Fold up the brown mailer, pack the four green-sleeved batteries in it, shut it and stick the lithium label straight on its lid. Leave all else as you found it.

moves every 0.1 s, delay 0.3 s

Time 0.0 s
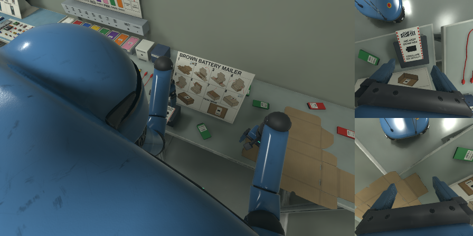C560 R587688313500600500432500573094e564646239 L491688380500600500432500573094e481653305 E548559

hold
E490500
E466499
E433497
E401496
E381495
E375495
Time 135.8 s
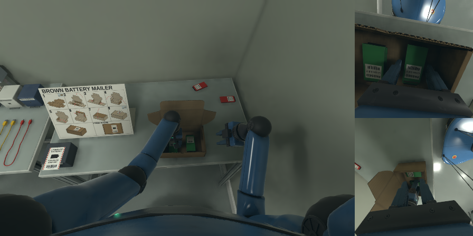C558 R552683330464590524501526403031e560659242 L499726340500599488400500496064e468649276 E500557

R503500511 L497469500501507499500
R503500512 L494468501502511499500
R503499512 L491473501502516498500
R503499512 L486476502502518498500
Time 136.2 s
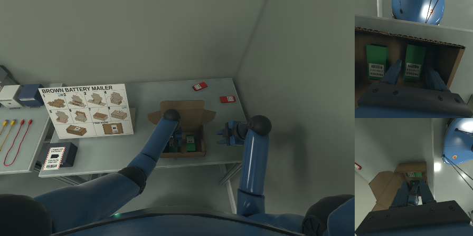C558 R553683332464590524501526403031e560659244 L498719340501599489400501501062e467651274 E500557

R503500512500499500500 L482478503503518498500
R503500512 L478479503503517497500
R503500512 L476479503502517497500
R503500511 L477479504502518498500
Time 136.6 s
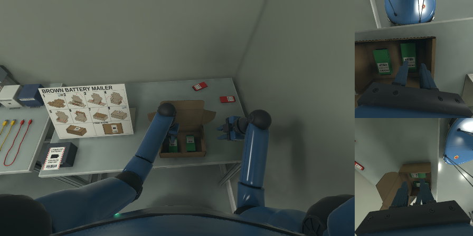C558 R554683338464590524501526403031e561658250 L493708341502600493404503527031e463652271 E500557

R504500512 L478479504503518498500
R504499512 L480479503503517498500
R504499512 L483479503503517498500
R503500512 L485481505504517497500
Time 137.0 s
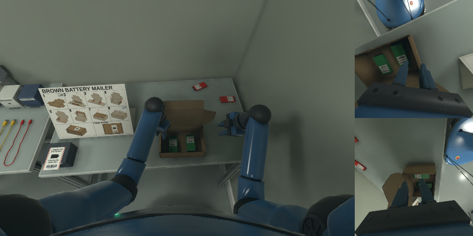C558 R555683342464590524502526403031e562658254 L484700343504600496413506549031e460653269 E500557

R503500512500499500500 L485485506505516497500
R503499512 L484489507505516497500
R503499512 L484491508506516497500
R504500512 L484493508508516497500
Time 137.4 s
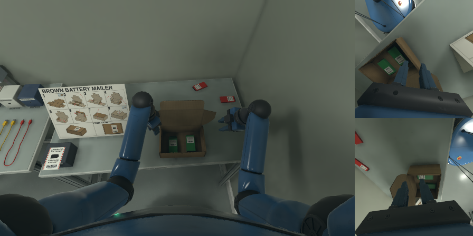C558 R557683348464590524502526403031e563657259 L476691345508600501429505571031e457654269 E500557

R504500511 L483495507509515497500
R503499511 L484496507509515497500
R503499511 L486496508509515497500
R503499512 L489495510509515496500
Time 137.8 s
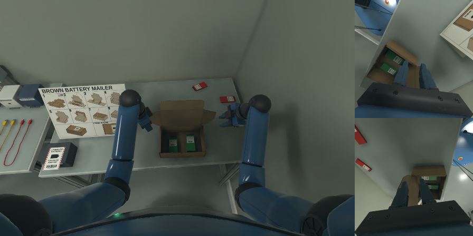C558 R558683354463590523503526403031e565655266 L467687348515598510452499588031e453654267 E500557

R503500512 L491495511509515496500
R502500512500499500500 L494496513509515497500
R500500511 L496496516509514497500
R499499512 L498496518509514496500
